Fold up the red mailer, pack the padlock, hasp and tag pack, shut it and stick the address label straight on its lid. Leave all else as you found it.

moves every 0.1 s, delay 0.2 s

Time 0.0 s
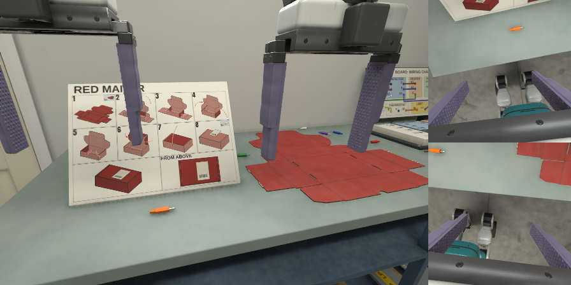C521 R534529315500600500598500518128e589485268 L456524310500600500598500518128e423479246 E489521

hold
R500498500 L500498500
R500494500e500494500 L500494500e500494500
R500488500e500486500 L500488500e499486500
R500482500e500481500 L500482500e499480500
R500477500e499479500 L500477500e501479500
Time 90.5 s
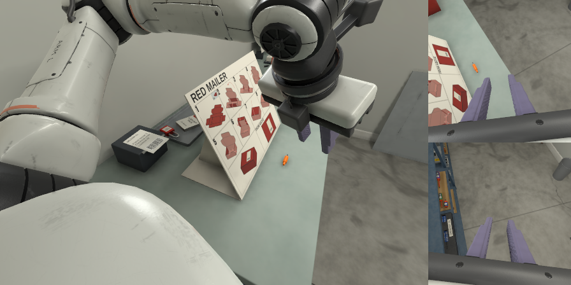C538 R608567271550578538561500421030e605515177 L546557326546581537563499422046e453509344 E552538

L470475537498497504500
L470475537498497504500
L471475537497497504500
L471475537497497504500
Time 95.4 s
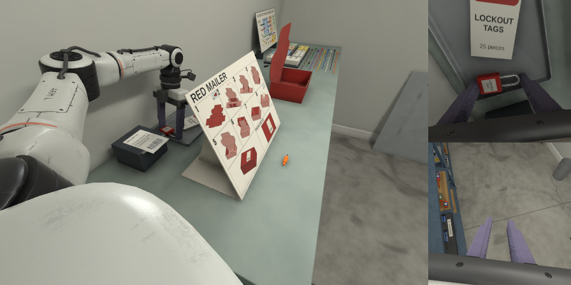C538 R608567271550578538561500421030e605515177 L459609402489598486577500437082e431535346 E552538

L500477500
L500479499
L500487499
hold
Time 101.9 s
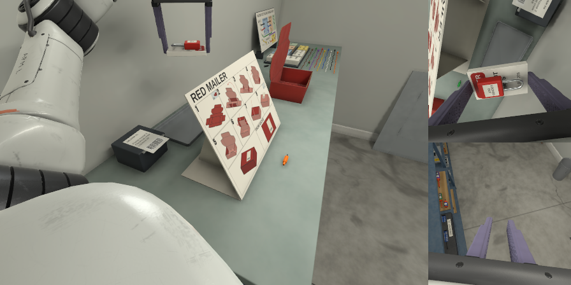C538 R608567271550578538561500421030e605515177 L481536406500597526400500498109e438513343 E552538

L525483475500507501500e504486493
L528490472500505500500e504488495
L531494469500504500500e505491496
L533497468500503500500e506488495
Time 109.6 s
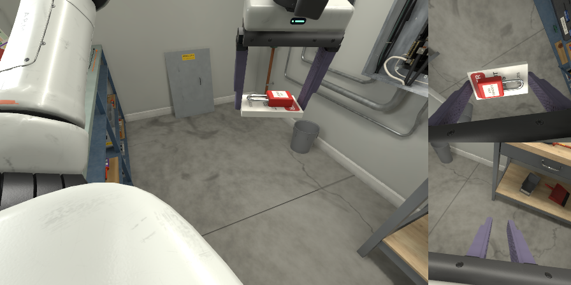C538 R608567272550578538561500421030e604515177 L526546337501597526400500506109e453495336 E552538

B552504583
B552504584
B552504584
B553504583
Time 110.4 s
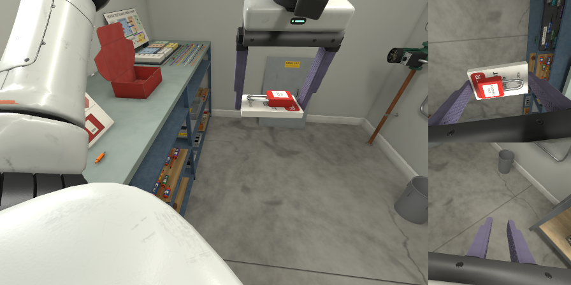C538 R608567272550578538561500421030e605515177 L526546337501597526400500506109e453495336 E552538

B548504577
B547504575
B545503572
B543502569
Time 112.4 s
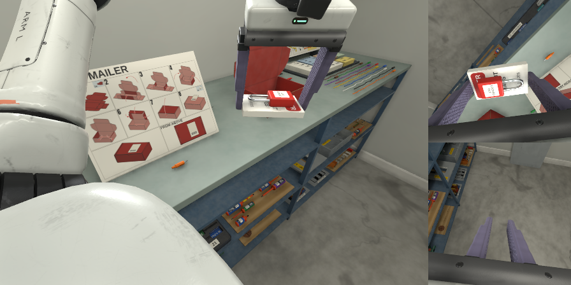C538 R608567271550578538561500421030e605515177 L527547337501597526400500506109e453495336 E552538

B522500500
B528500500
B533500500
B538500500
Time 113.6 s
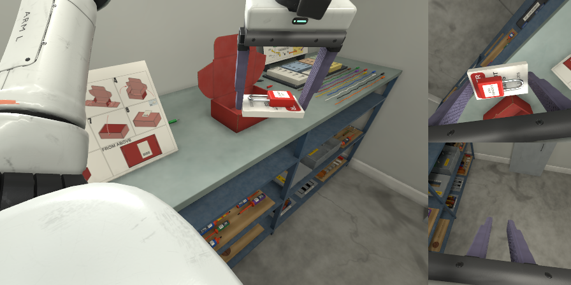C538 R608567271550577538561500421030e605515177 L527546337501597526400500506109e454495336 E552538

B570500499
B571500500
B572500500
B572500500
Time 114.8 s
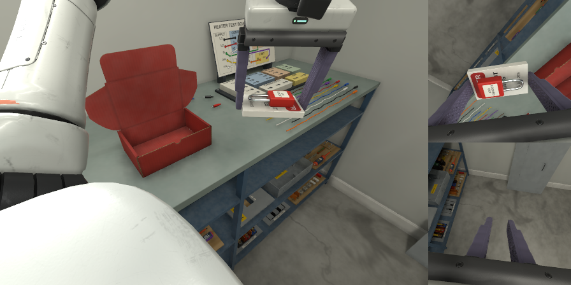C538 R608567271550578538561500421030e605515177 L527546337501597526400500506109e453495336 E552538

B548500500
B543500500
B538500500
B533500500
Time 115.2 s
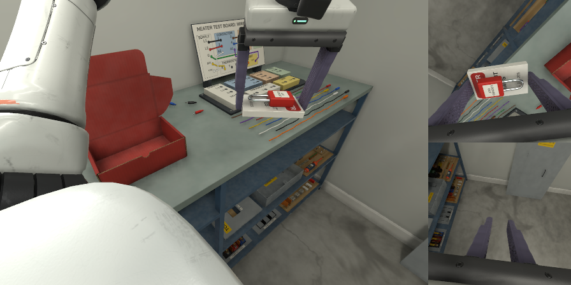C538 R608567271550578538561500421030e604515177 L527547337501597526400500506109e453495336 E552538

B527500500
B521500500
B515500500
B509500500
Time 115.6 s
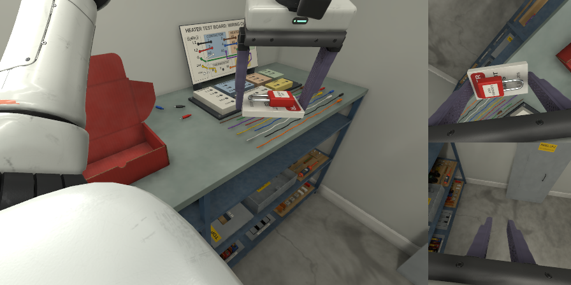C538 R608567271550578538561500421030e604515177 L527547337501597526400500506109e453495336 E552538

hold
hold
hold
B501500504
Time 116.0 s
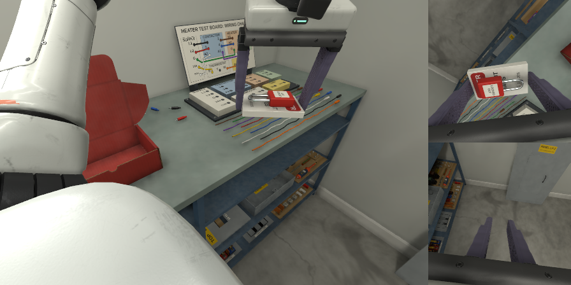C538 R608567271550578538561500421030e605515177 L527547337501597526400500506109e453495336 E552538

B504500512
B506500524
R500500501 B508500535
R499500501 L499500501 B511500545
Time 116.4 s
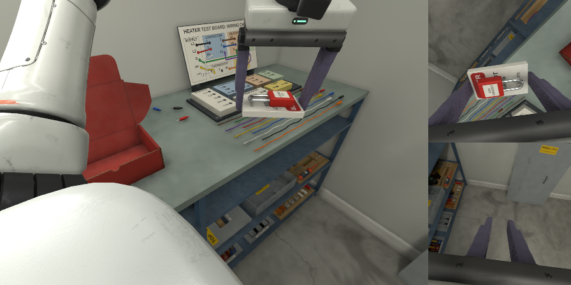C538 R608567271550577538561500421030e605515177 L527546337501597526400500506109e454495336 E552538

R499500501 B513501554
B514501561
R500500501 L499500500 B515501567
B517501572
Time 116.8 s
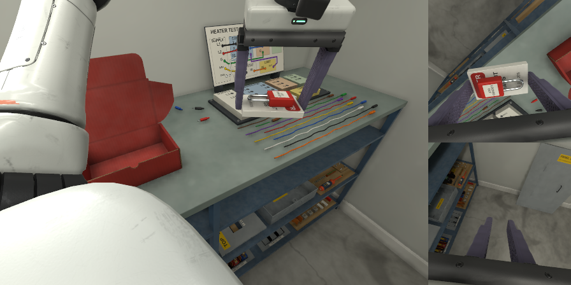C538 R608567271550578538561500421030e605515177 L526546338501597526400500506109e453495337 E552538

L499499500 B517501576
R500500501 B517501577
B517501576
B517501574
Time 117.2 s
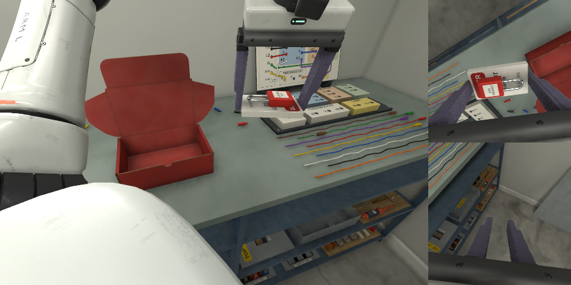C538 R608567272550578538561500421030e605515177 L526546337501597526400500506109e453495336 E552538

B516501570
B515501565
B514501558
R500500499 B512501550
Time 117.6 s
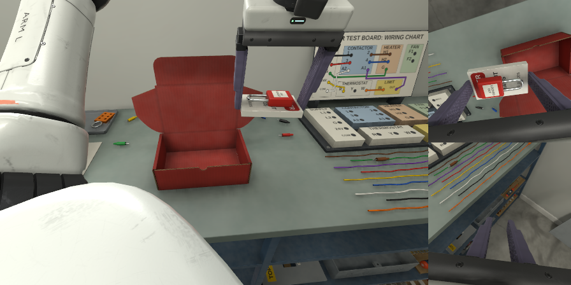C538 R608567272550578538561500421030e605515177 L526546338502597526400500506109e453495336 E552538

L501499499 B509501540
L501499499 B506500530
B504500519
R500500498 B503500508
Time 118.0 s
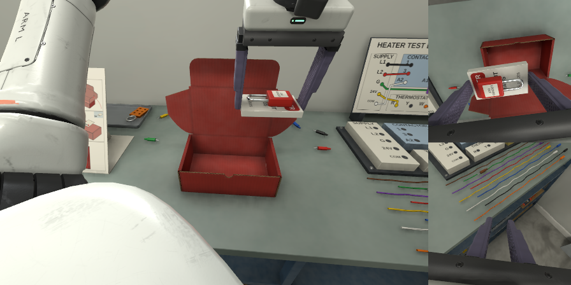C538 R608567272550578538561500421030e605515177 L526546337501597526400500506109e453495336 E552538

L501500499 B508500501
B519500500
B527500500
B524500500
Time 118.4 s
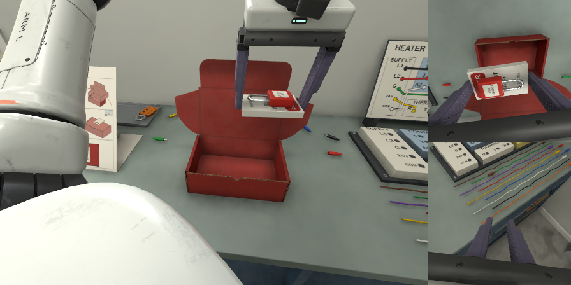C538 R608567271550577538561500421030e605515177 L527546337502597526400500506109e454495337 E552538

hold
hold
hold
hold
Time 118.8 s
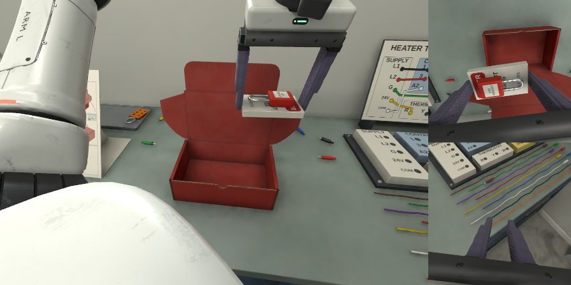C538 R608568271550578538561500421030e604515176 L526547337501597525400499506109e453495336 E552538

R502501501
hold
hold
L500499500
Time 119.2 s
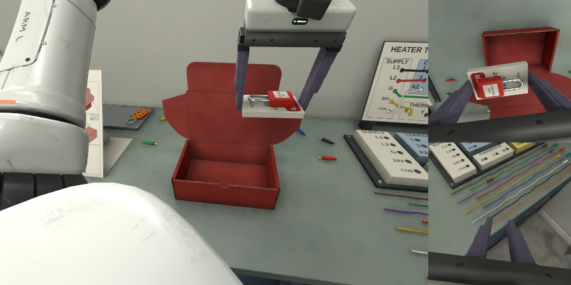C538 R608567271550578538561500421030e605515177 L527547337501597526400500506109e453495336 E552538

hold
hold
L490518501500501500500
L479536502500503500500
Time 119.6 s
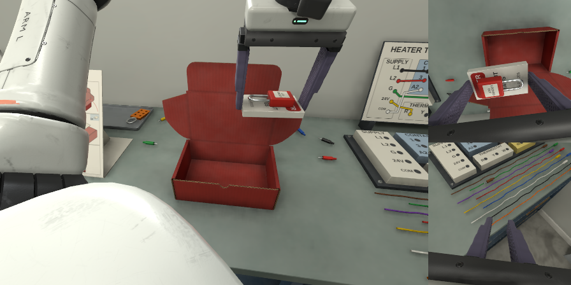C538 R608567271550578538561500421030e605515177 L527546337501597526400500506109e454495336 E552538

L475543504500503500500
L476543503500503500500e474525509
L477542502500503500500e474525506
L478542502499503500500e476527505
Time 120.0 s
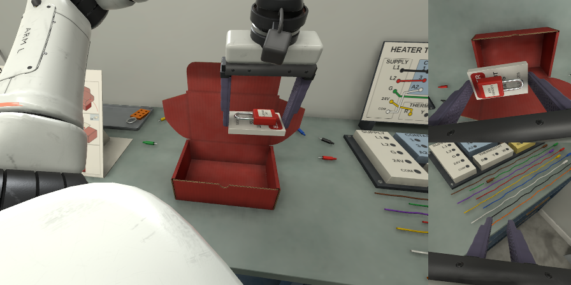C538 R608567271550578538561500421030e605515177 L520559338502597526400500509109e446503340 E552538

L481543502e480527505
L485543502500501501500e486523504
L491543501e493522505
L496543500500501500500e497524506
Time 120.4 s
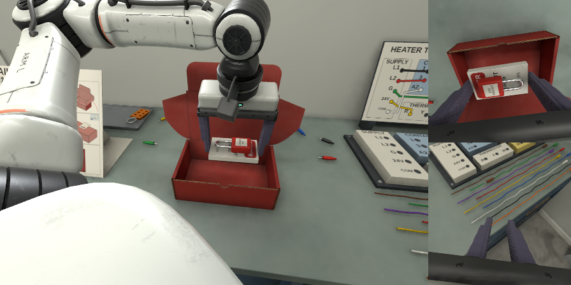C538 R608567271550578538561500421030e605515177 L510579340504597525401500513109e435515343 E552538

L498542500
L498540500
L499532500e502514503
L499523500
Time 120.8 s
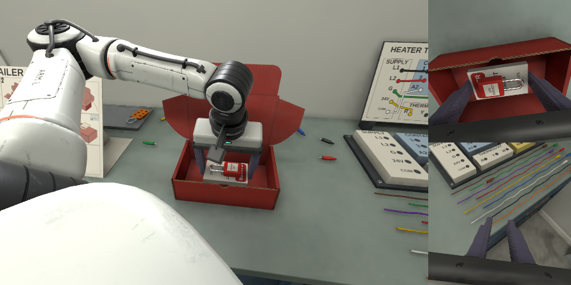C538 R608567271550578538561500421030e605515177 L507598340503597525401500514109e434525345 E552538

L500512500
L500503499500500500515
hold
hold
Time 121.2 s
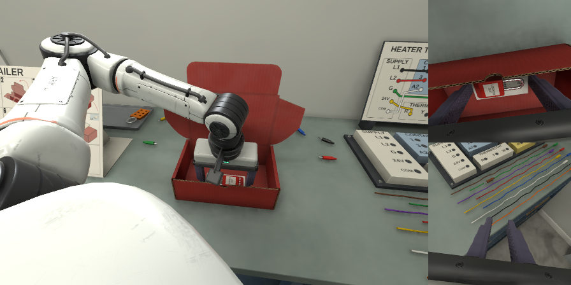C538 R608567271550578538561500421030e605515177 L507609340504597526401500514109e435529346 E552538

hold
hold
hold
hold
hold
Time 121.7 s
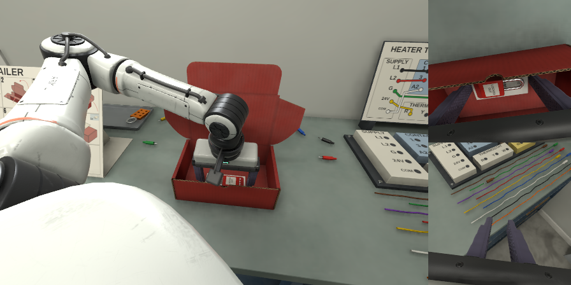C538 R608567271550578538561500421030e605515177 L507609340503597525401500514124e435529346 E552538

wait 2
L500477500499500500504
L500454499498500500500
L500446498498500500500
L500446499
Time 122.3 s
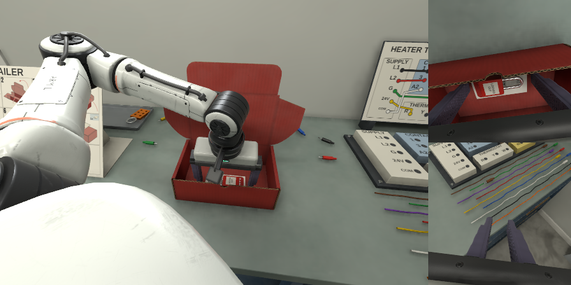C538 R608567271550578538561500421030e605515177 L507605340503597525401500514124e434528346 E552538

L502446504502500500500e502480496
L504446508506501500500
L506446513511501499500
L506446516514501499500
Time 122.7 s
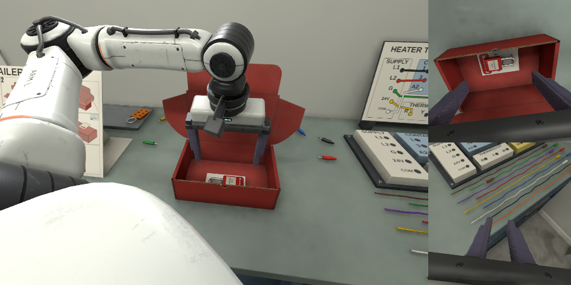C538 R608567271550578538561500421030e605515177 L507581340504597525401501514128e433522344 E552538

L506446517515502499500e508476494
L507446518515502498500e507477493
L508446518515501498500e508478493
L507447518515501498500e508479492
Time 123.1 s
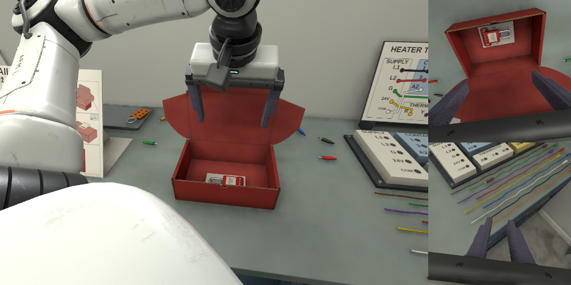C538 R608567271550578538561500421030e605515177 L510557347507590542401500517128e436512342 E552538

L505450519514500498500
L502454521513498498500
L498463525510494498500
L493472528508491497500
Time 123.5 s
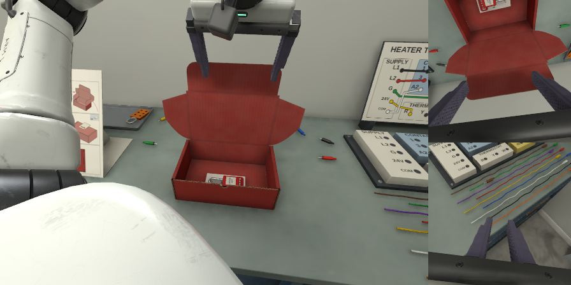C538 R608567271550578538561500421030e605515177 L513534355510579561402499518128e439503339 E552538

L486484533505487496500
L481493537501483495500e496503500
L476502541498479495500e497505502
L473508543497477495500e499507504
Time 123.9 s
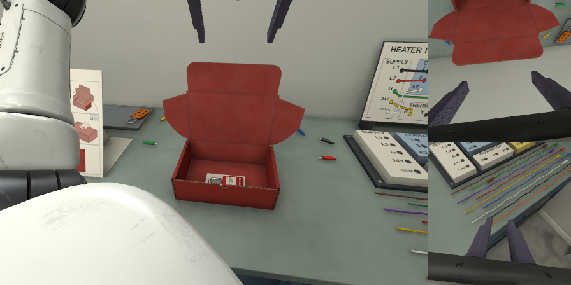C538 R608567271550578538561500421030e605515177 L510521367505571570400502504128e440502338 E552538

L472512544496476495500e500508505
L471514544496476494500e502508505
L471515541496478494500e503508505
L472517537496480495500e502507504
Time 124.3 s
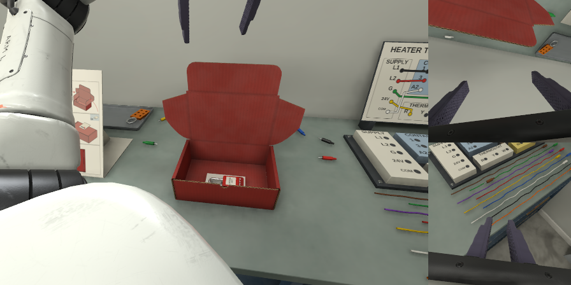C538 R608567271550578538561500421030e605515177 L499524386487575565405509470128e439504339 E552538

L472519532497482497500
L472521529498484498500
L472525525498487498500
L471527521499489499500
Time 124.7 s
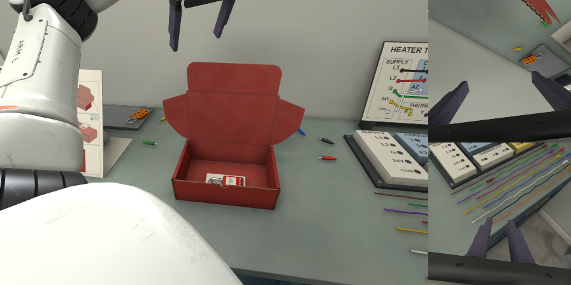C538 R608567271550578538561500421030e605515177 L486531402474581553420512441128e440507341 E552538

L471528517499491500500
L472530514499493501500
L471531512499494502500
L471532511499495502500
